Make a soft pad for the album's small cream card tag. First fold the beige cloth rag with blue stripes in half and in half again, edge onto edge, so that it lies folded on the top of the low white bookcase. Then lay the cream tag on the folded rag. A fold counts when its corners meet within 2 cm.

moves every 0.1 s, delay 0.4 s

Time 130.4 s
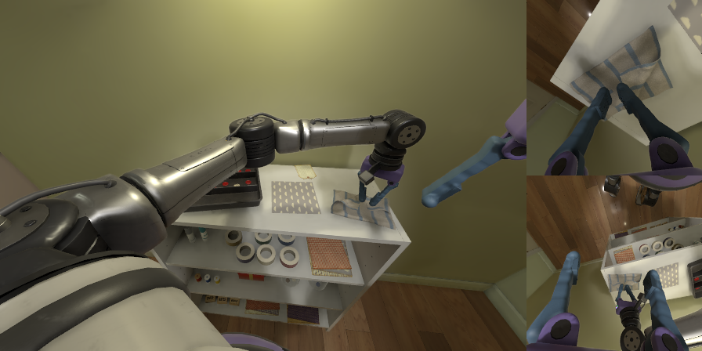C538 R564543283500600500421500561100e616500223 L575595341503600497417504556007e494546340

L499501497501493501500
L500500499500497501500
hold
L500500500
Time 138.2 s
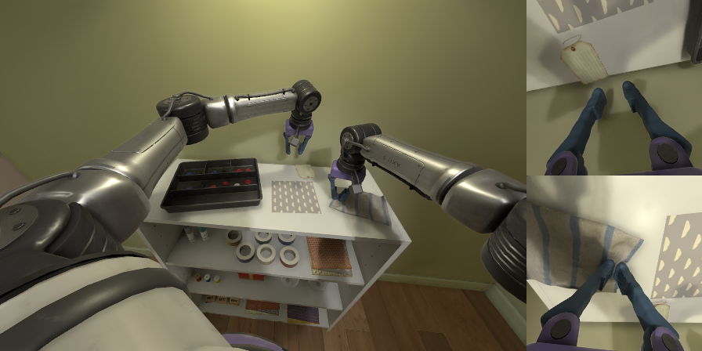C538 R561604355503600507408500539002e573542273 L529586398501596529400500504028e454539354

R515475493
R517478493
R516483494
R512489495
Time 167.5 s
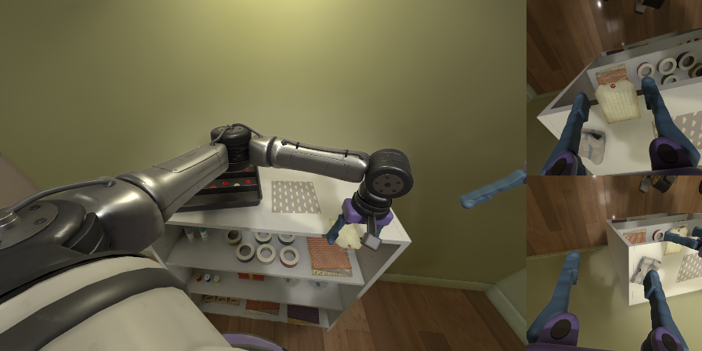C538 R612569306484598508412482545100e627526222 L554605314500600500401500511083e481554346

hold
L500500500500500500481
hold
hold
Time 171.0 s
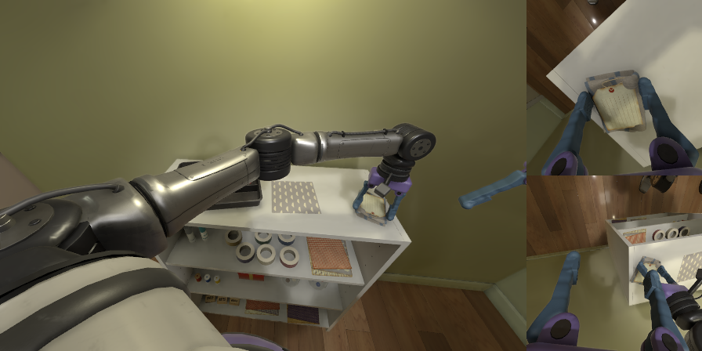C538 R612570306484598508412482545100e627526222 L580600338496600492412500547074e502548334

L488470483500500500513
L485469478
L485471476499500500503
L488478480
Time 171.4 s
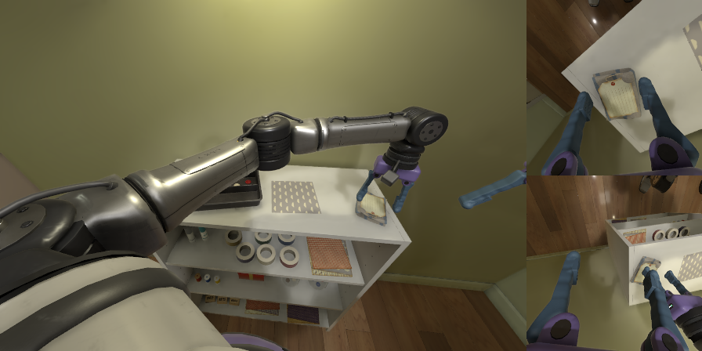C538 R612569306484598508412482545100e627526222 L577587334496600493412500547086e500542336

L491485487
L495492493
L498497497
hold
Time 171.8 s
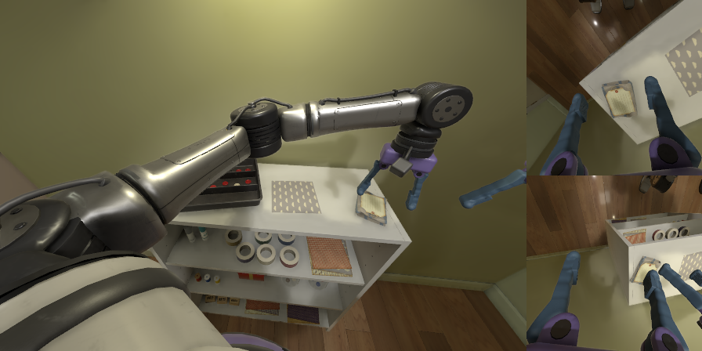C538 R612569306484598508412482545100e627526223 L572577326497600492412500547091e496538339

hold
hold
hold
hold
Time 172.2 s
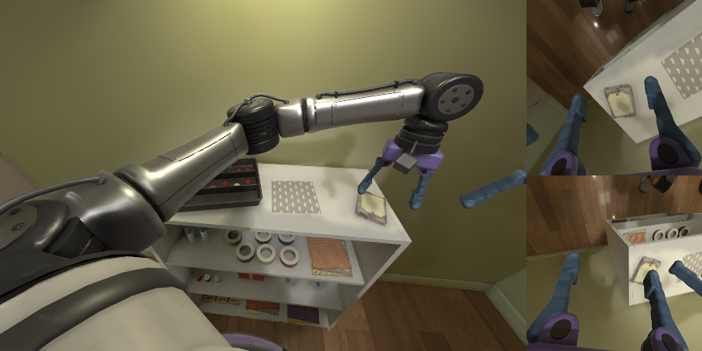C538 R612569306484598508412482545100e627526222 L570574324496600492412500547091e495537340

hold
hold
hold
hold
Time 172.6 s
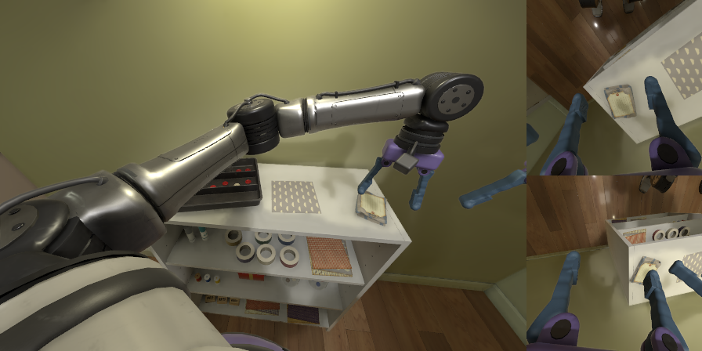C538 R612569306484598508412482545100e627526222 L570575324496600492412500547091e495537340

hold
hold
hold
hold
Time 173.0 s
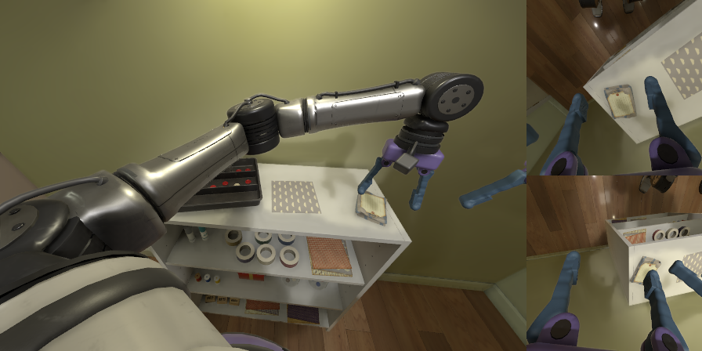C538 R612569306484598508412482545100e627526222 L570575324496600492412500547091e495537340

done
